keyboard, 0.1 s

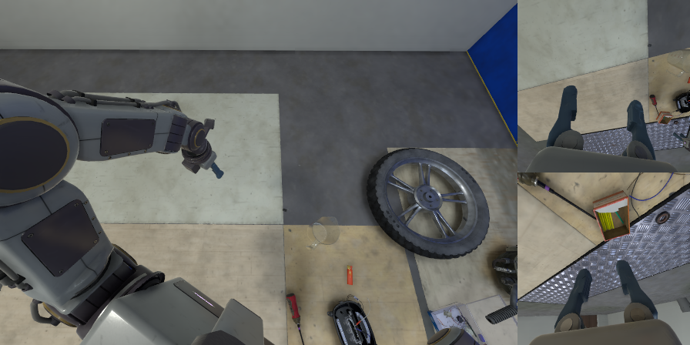R 224 805 -412, -18 90 -39, 91 0 -41, 36. L -149 524 221, 0 100 0, 86 0 -50, 72. Base. Camera 1027, 0 93 36, 100 0 0

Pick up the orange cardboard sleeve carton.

R> a5 f20 s9 k1 j1
